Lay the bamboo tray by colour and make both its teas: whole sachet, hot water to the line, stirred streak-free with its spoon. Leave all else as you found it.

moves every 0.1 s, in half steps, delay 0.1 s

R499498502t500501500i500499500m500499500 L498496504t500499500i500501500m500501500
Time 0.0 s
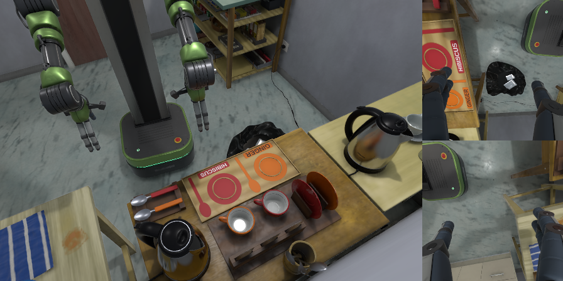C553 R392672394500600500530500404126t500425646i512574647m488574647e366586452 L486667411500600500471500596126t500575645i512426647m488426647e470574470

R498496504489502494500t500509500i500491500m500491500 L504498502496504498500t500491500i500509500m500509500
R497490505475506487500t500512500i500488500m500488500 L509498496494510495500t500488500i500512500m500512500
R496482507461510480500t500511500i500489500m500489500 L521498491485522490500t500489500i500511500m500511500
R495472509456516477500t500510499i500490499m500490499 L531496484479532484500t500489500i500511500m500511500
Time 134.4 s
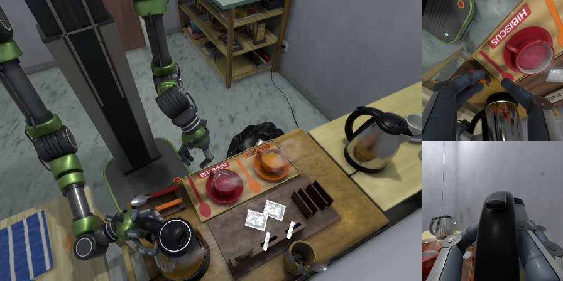C553 R463671308588456481475493403015t500490645i512479608m488564648e372662373 L485679365493599484592500462027t500523646i512479647m488479646e452667453

R500510503
R500512503
R500514503499500499500
R500512503500500503500
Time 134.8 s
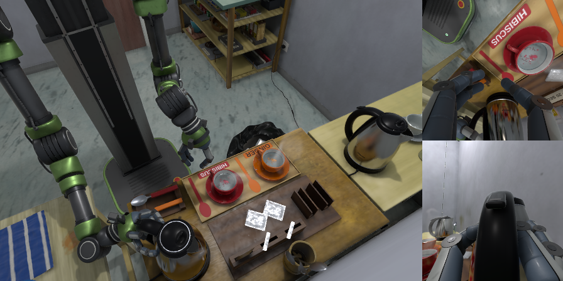C553 R463674308586453481475493403015t500490645i512479608m488564649e373661371 L485679365493599484592500462027t500523646i512479647m488479646e452667453

R499514501500500506500
R499510501
hold
hold
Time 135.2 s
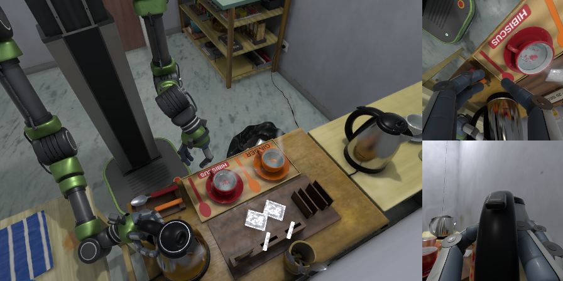C553 R463675309587453482475492403015t500490645i512479608m488564648e374660370 L485679365494599484592500462027t500523646i512479647m488479646e452667453

hold
Rt500485500i500504511m500503501
Rt500476503i500508513m500500502
Rt500464505i500511515m500498503
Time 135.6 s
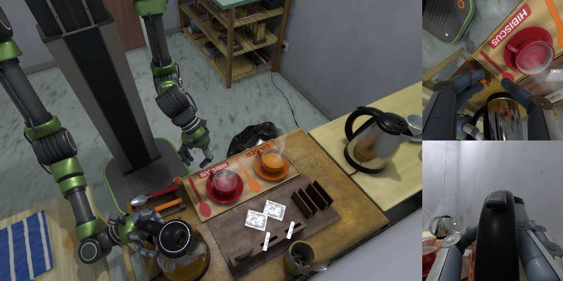C553 R463676308587454481475492403021t500485645i512479611m488566649e374660369 L485679365494599484592500462027t500523646i512479647m488479646e452667453

Rt500464502i500514515m500499502
Rt500463497i500507510m500503500
R497502503499500499500t500463491i500498502m500510496
Rt500469490i500493496m500510496
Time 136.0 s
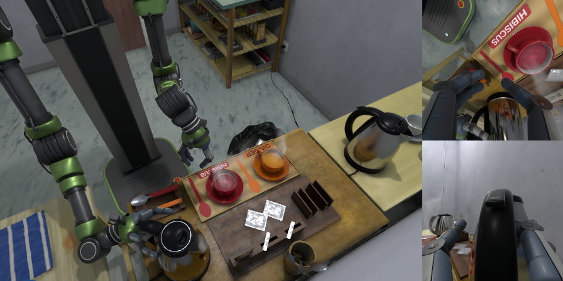C553 R463676308587455481475492403073t500440648i512492628m488568650e374660370 L485679365493599484592500462027t500523646i512479647m488479646e452667453

R499502501t500476491m500507497
Rt500483492m500503498
Rt500486493
Rt500487491i500499499
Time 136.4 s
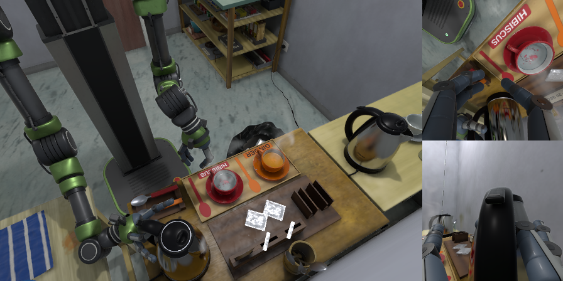C553 R463677308587454481475492403104t500410637i512485624m488575647e374660369 L485679365493599484592500462027t500523646i512479647m488479646e452667453

Rt500491493
hold
hold
R496500499504502507500
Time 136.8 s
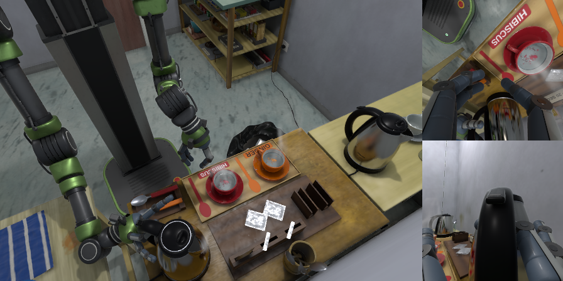C553 R463677308587455481475492403114t500399629i512485623m488576646e374660369 L485679365493599484592500462027t500523646i512479647m488479646e452667453

R493504496509504514500
R488508492515506525500
R485510489517508532500
R484512488520508538500
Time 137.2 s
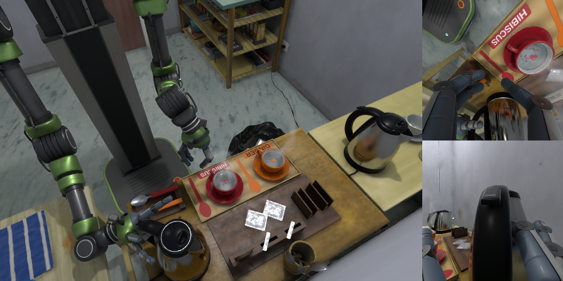C553 R462678307590464477474495404115t500399629i512485623m488576646e372661372 L485679365493599484592500462027t500523646i512479647m488479646e452667453

R483512486521510539500 L497500500500502500500
R482512481520510540500 L493502493500508500500
R478514477517510540500 L482504484500516500500
R469510471514510538500 L469506468499528499500
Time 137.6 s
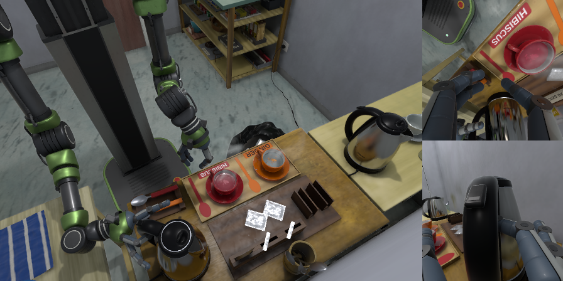C553 R459681304595488470469500405115t500399629i512485623m488576646e367664380 L484679364493599485592500460027t500523646i512479647m488479646e452667453

R458506469512510534500 L453510453499540499500
R450500472511508527500 L437514438496554499500
R438494478509508522500 L424520426496564499500
R423486491509508522500 L420536425496568499500
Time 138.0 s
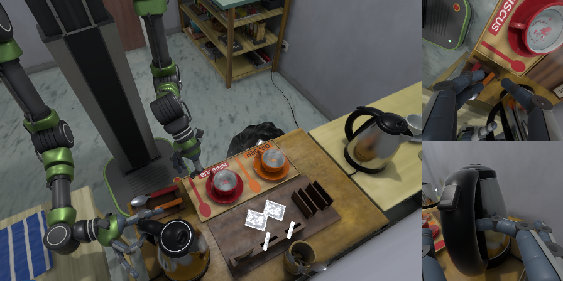C553 R452683299593508465465500406115t500399629i512485623m488576646e365665382 L476681356490599486579499439027t500523646i512479647m488479646e453666450

R408478504509510525500 L420552428499566499500
R397472516511510527500 L429564442501560501500
R397470519511510527500 L440566452501550501500
R414476518509508522500 L455556466500538503500
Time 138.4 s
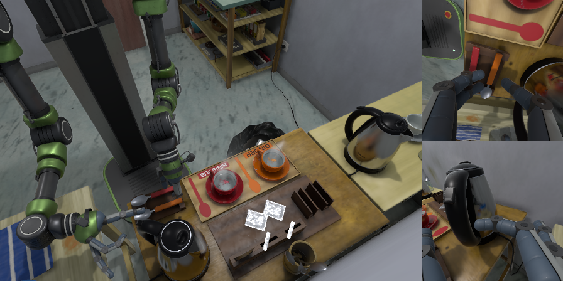C553 R437680299589524461459500409115t500399629i512485623m488576646e361666388 L463690344486599491552499414027t500523646i512479647m488479646e452666445

R435482513508506518500 L470542477500526503500
R464490510 L483524486
hold
L497502500500502500500
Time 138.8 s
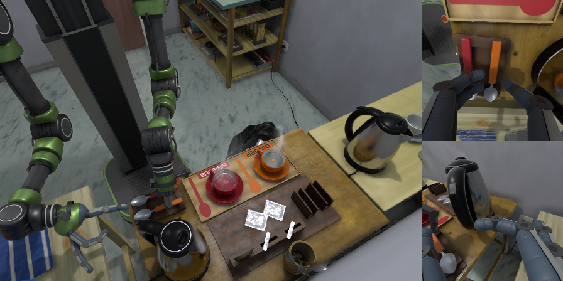C553 R426677301585534459456500410115t500399629i512485623m488576646e359667393 L458697340484598493538500408027t500523646i512479647m488479646e452665443

R499498501
hold
hold
hold
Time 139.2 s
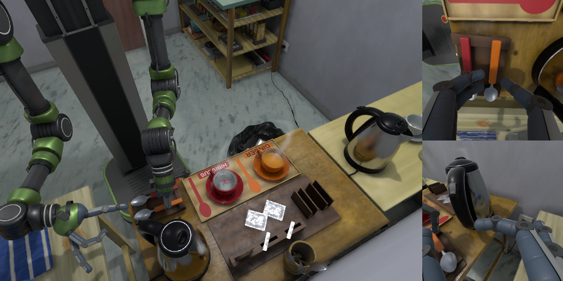C553 R426677301585534459456500410115t500399629i512485623m488576646e359667393 L458697340484599494538500407027t500523646i512479647m488479646e452665443

hold
R503498503 L501500501
hold
hold
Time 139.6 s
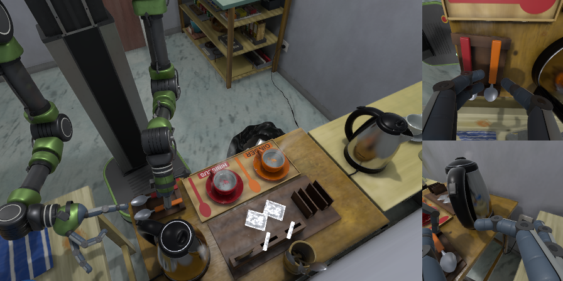C553 R426677301585534459456500410115t500399629i512485623m488576646e359667393 L458697340484599494538500407027t500523646i512479647m488479646e452665443

L501498501
hold
hold
hold
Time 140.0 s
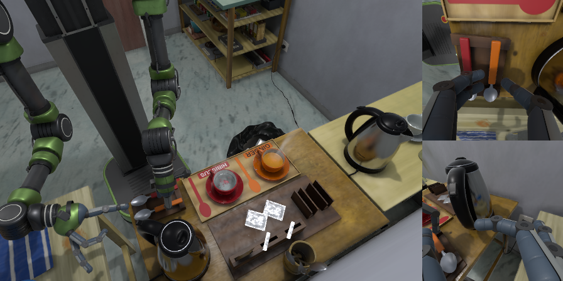C553 R426677301585534459456500410115t500399629i512485623m488576646e359667393 L458697340484599494538500407027t500523646i512479647m488479646e452665443

hold
Rt500507506i500509509m500496501 L500512503
Rt500532517i500537524m500488501 L500528503
Rt500537516i500536522m500487500 L500544503
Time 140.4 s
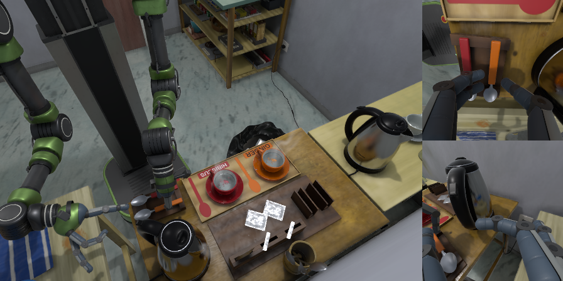C553 R426677301585534459456500410112t500402632i512489628m488574647e359667393 L458698340484599494538500407027t500523646i512479647m488479646e452665443

Rm500489500 L500550500
Rt500517502m500490499 L499548501
Rt500513500m500489500 L499540501
Rt500512500m500489500
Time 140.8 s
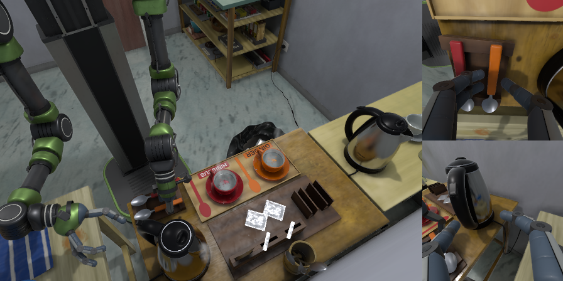C553 R426677301585534459456500410085t500438645i512521646m488558647e359667393 L458706340484599494538500407027t500523646i512479647m488479646e452666444

Rt500512500m500488500 L500510503
Rt500512500m500488500
Rt500512500m500488500 L500500503
Rt500512500m500488500
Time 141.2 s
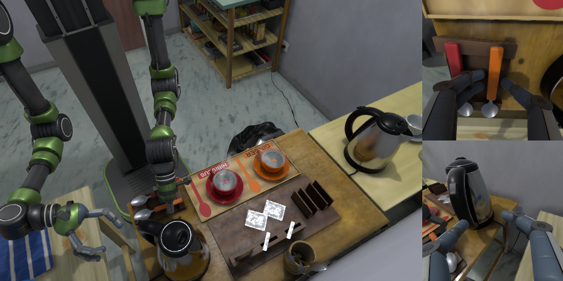C553 R426677301585534459456500410063t500453645i512522646m488544647e359667393 L458708340484599494538500407027t500523646i512479647m488479646e452666445

Rt500512500m500488500
Rt500512500m500488500
Rt500512500m500488500 Lt500494500i500505500m500504501
Rt500512500m500493500
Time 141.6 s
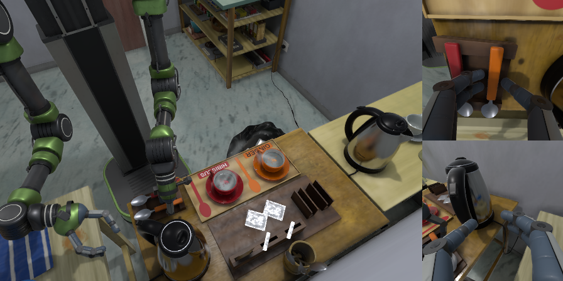C553 R426677301585534459456500410042t500467645i512522646m488530647e359667393 L458709340484599494538500407027t500522646i512479647m488479646e452666445

Rt500503499i500498499m500498499 Lt500494499i500505500m500504500
Rt500501500i500501500m500499500 Lt500494500i500505500m500506500
Rt500503500i500498500m500497500 Lt500494500i500505500m500506500
Rt500510498i500494499m500493499 Lt500499500i500501500
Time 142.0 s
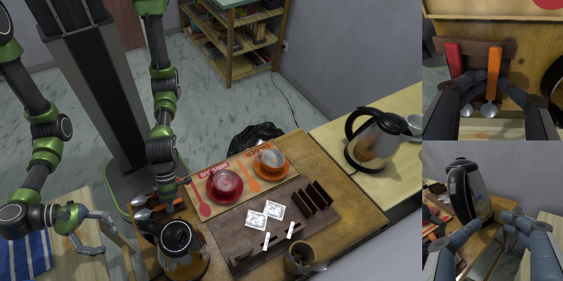C553 R426677301585534459456500410033t500473645i512521646m488526646e359667393 L458709340484599494538500407015t500516646i512484647m488484647e452666445

Rt500501500i500501500m500499500 Lt500495498i500504499m500503499
Rt500500501m500499500 Lt500489495i500508497m500508497
Rt500497501i500504501 Lt500483492i500513495m500512494
Lm500513494
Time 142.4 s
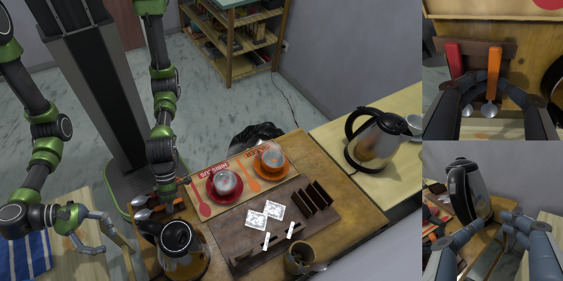C553 R426677301585534459456500410028t500477645i512521646m488522646e359667393 L458708340484599494538500407012t500514645i512485647m488485647e452666445

Lt500484493i500514495
Lm500514495
hold
hold
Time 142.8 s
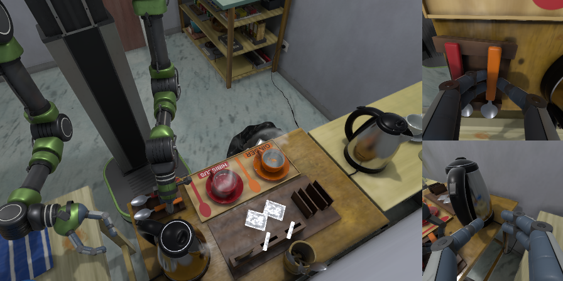C553 R426677301585534459456500410029t500477645i512522647m488522646e359667393 L458709340484599494538500407011t500513645i512485647m488485647e452666445

R499498504496498502500 L501494501
R499500513486496506500 L501480501
R498500526471492511500 L503464503499498501500
R497504544448486517500 L506450508497490509500
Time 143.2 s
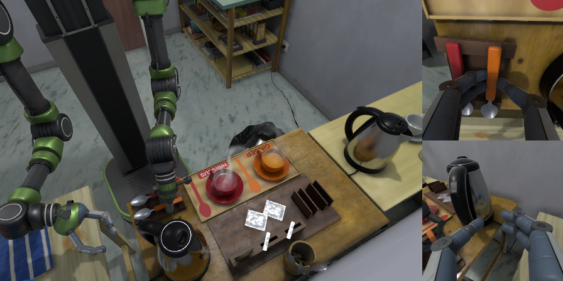C553 R426677302585534459458495410029t500477645i512522647m488522646e359667393 L459707340484599494538500407011t500513645i512485647m488485647e452666445

R496504560429480524500 L516446518496476521500
R495506572412470530500 L532446530494456538500
R494506579404462536500 L550450544492436555500
R493508584399452540500 L560450553490420570500
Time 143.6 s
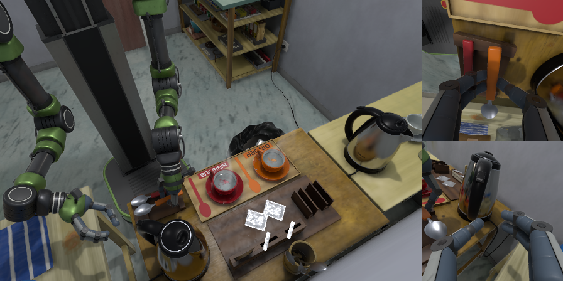C553 R426678311586528456472454416029t500477645i512522647m488522646e357667403 L461698343472595488552504415011t500513645i512485647m488485647e453666446

R493506584402444543500 L564448560488412577500
R493506581407438544500 L564446563489408582500
R493504578411434545500 L563446564489408582500
R493504575414428545500 L563446564490408584500
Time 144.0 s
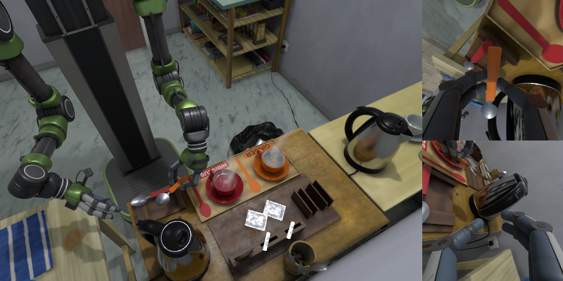C553 R425679325591528469511413452029t500477645i512522647m488522646e354666414 L471689352446574460580530448011t500513645i512485647m488485647e452667456

R494504574418424547500 L563446564490410584500
R493504572422420548500 L563446564490410587500
R497504568427418549500 L560446565490412587500
R506506561431414548500 L560444565489412588500
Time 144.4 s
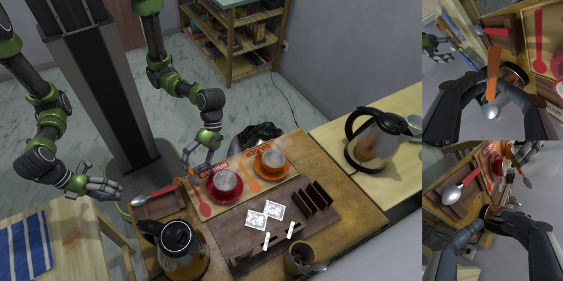C553 R424681338590544493544411508029t500477645i512522647m488522646e350665419 L482680362447543427572568487011t500513645i512485647m488485647e445667466

R520510549435412549500 L563446562487414590500
R537516534439408547500 L574454550488418592500
R549520524442408550500 L586464534486422597500
R559522519447406551500 L603474519488428601500
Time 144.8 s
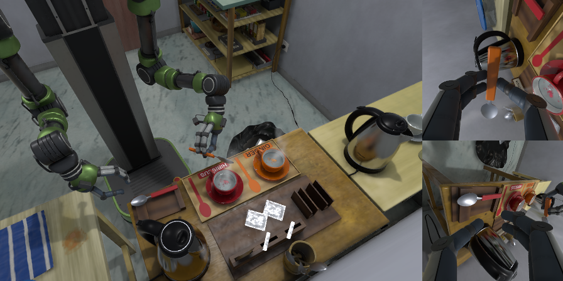C553 R427683346571569514547438563029t500477645i512522647m488522646e347665415 L494670371474516405529595508011t500513645i512485647m488485647e435665471

R561522519448406553500 L614480510488432604500
R563524521450408557500 L623480506488436607500
R562524522451408558500 L627480504487440608500
R560524523453410562500 L630478504487444611500
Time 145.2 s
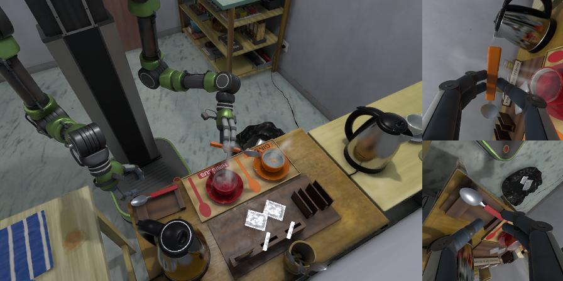C553 R436688349536591519517473595029t500477645i512522647m488522646e354667403 L514667372509503400467595500011t500513645i512485647m488485647e438666467

R560526523455414565500 L633480507490448614500t500486494i500515494m500514494
R564528522460424561500 L634488515493454616500
R563532518466438551500 L630498525497460615500
R558530511478460532500 L618508531498466608500
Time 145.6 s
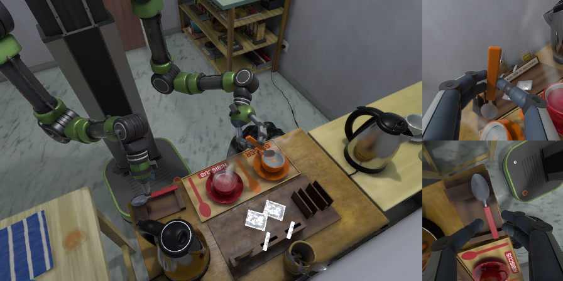C553 R446693352494600502475497597029t500477645i512522647m488522646e367666397 L537664374533512407419555478011t500514645i512485647m488485647e451667460

R544526506491480516500 L600510533500474593500
R527516501 L576510527501480572500
L550506520502486551500
R500502500 L526502510501492528500
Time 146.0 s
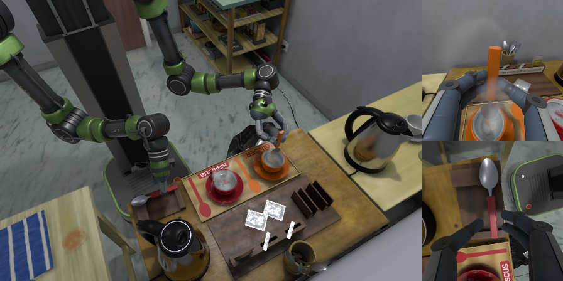C553 R453697353483598494462500593029t500477645i512522647m488522646e375665395 L554667379536531412407508465011t500514645i512485647m488485647e467665456

L509500505
hold
hold
L497498500500500500500
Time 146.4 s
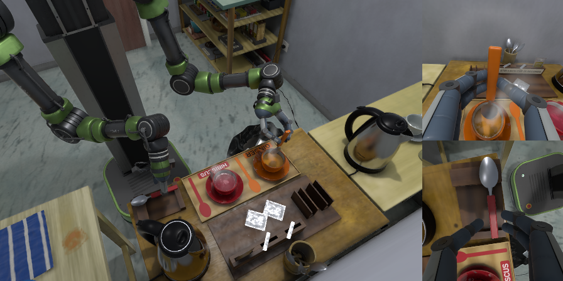C553 R453697353484598494462500593029t500477645i512522647m488522646e376665395 L556667380535534413407500463011t500514645i512485647m488485647e471665455

hold
hold
R496500499
hold
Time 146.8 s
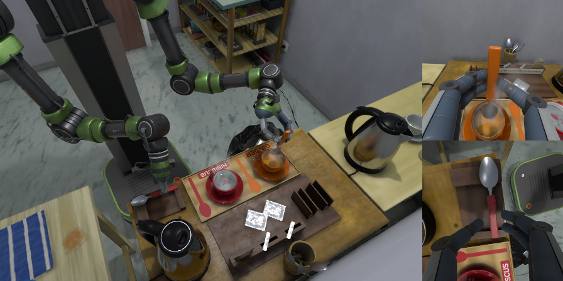C553 R453697353484598494463499593029t500477645i512522647m488522646e376665395 L556667380535534413407500463011t500514645i512485647m488485647e471665455

hold
hold
hold
hold
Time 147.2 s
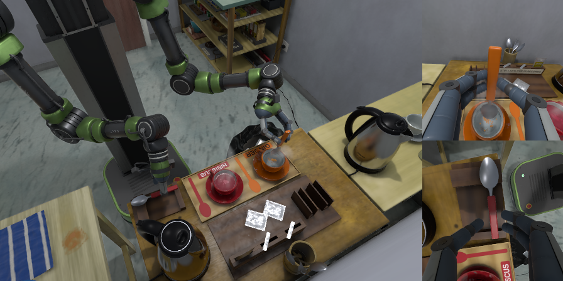C553 R453697353484599494463499593029t500477645i512522647m488522646e375665395 L556667380535534413407500463011t500514645i512485647m488485647e471665455

hold
hold
hold
R497512500t500501500i500499500
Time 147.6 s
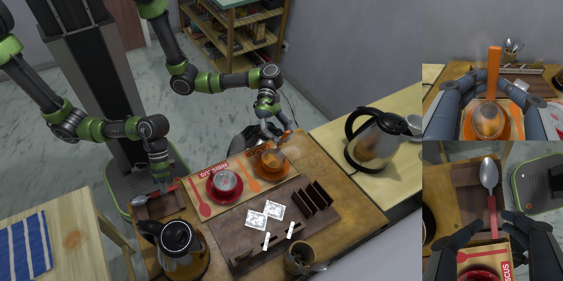C553 R453697353484598494463499593029t500477645i512522647m488522646e375665395 L556667380535534413407500463011t500514645i512485647m488485647e471665455

R497526500t500505499i500496499m500497499
R497544500t500501500i500499500m500499500
R497550500t500505499i500496499m500496500
R497548500t500499501i500501501m500500501
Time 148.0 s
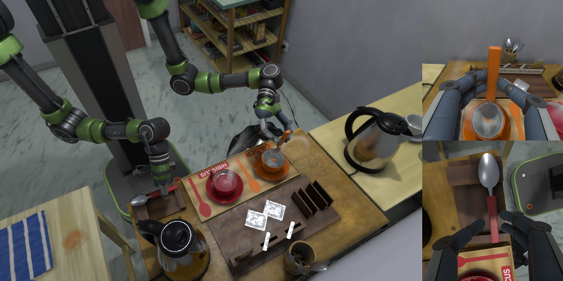C553 R453702353484598494463499593024t500479645i512520646m488521646e375665396 L556667380535534413407500463011t500514645i512485647m488485647e471665455

R496538502i500501500
R497524500
hold
Rt500499500
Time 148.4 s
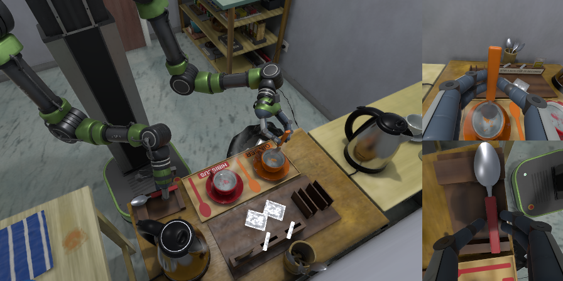C553 R453708353484598494463499593025t500479646i512521646m488520647e373665396 L556667380535534413407500463011t500514645i512485647m488485647e471665455

hold
hold
hold
Rt500506500i500496500m500495500
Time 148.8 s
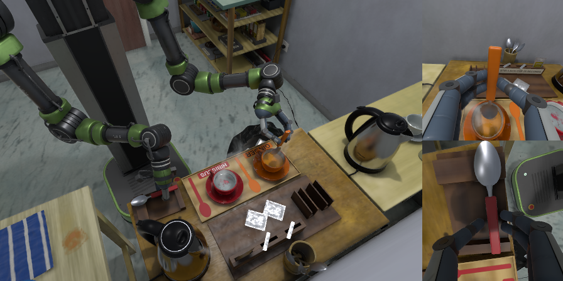C553 R453709352484598494463499593026t500478646i512521646m488521647e373665396 L556667380535534413407500463011t500514645i512485647m488485647e471665455

hold
Rt500506500i500496500m500494500
Rt500506500i500496500m500494500
Rt500506500i500496501m500494500
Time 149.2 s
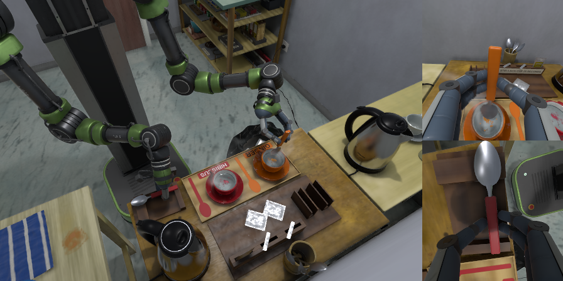C553 R453709352484598494463500593016t500484646i512517646m488516647e373665396 L556667380535534413407500463011t500514645i512485647m488485647e471665455

Rt500501499i500495500m500499499
Rt500505498i500497499m500495498
Rt500511495i500493497m500490496
Rt500518492i500490495m500486495
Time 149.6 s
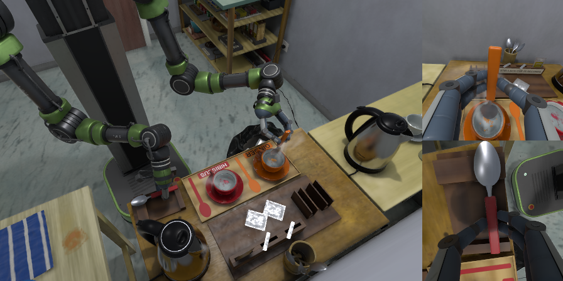C553 R453709353484598494463499593014t500484646i512515647m488515647e373665396 L556667380535534413407500463011t500514645i512485647m488485647e471665455

Ri500489495
Ri500488495m500486494
hold
hold
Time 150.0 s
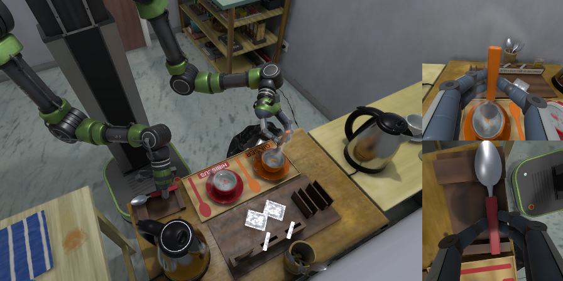C553 R453709352484598494463499593012t500486645i512515646m488515647e373665396 L556667380535534413407500463011t500514645i512485647m488485647e471665455

hold
R499496501
R499482501
R499466501499500499500
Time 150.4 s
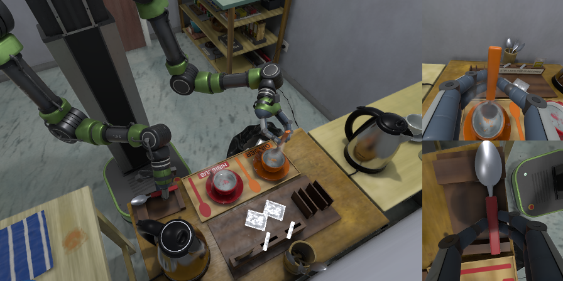C553 R453708353484598494463499593012t500486645i512515646m488514647e373665396 L556667380535534413407500463011t500514645i512485647m488485647e471665455

R503448500497504492500 Lt500486495i500515493
R510434501494510480500
R524416503490520455500
R537402504485532431500
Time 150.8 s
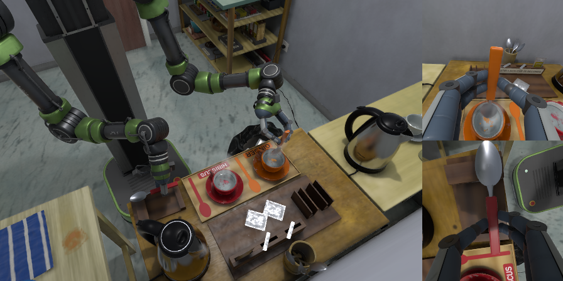C553 R455700353490599492466504594012t500486645i512515646m488514647e373665396 L556667380535534413407500463012t500515646i512486646m488486646e471665455

R550388505484538411500
R560382507487540403500
R577390512491538404500
R594408514497534410500
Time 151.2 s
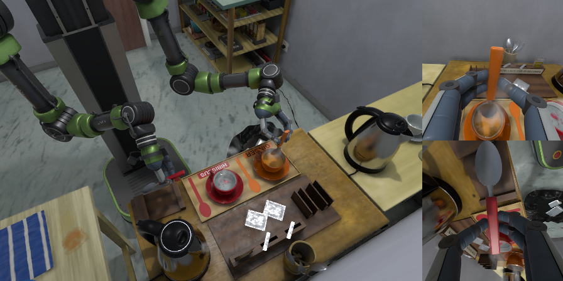C553 R464682353535592481493522597012t500486645i512515646m488514647e366666398 L556667380535534413407500463012t500515646i512486646m488486646e471665455

R614430516501528416500
R625446518504522422500
R634454521507516425500
R634462521509514429500
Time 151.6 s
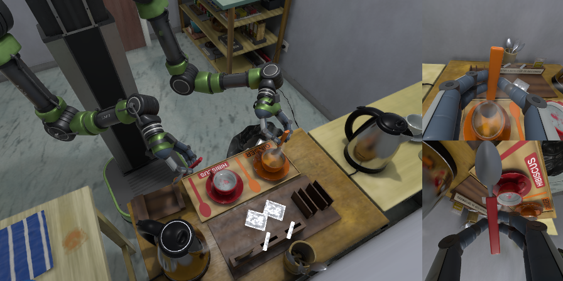C553 R484670356570566473519519596012t500486645i512515646m488514647e368666399 L556667380535534413407500463012t500515646i512486646m488486646e471665455

R624478517511510439500
R608496511511508450500
R584510504509506464500
R561512502506504476500 Li500513495m500512495
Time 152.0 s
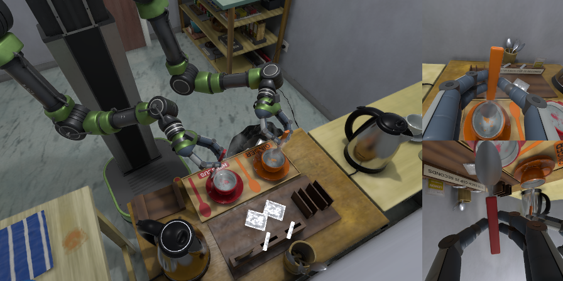C553 R506666358587541471529505595012t500486645i512515646m488514647e378665399 L556667380535534413407500463012t500515646i512486646m488486646e471665455

R533508500504502487500
R513502501503502494500
R500500500
hold
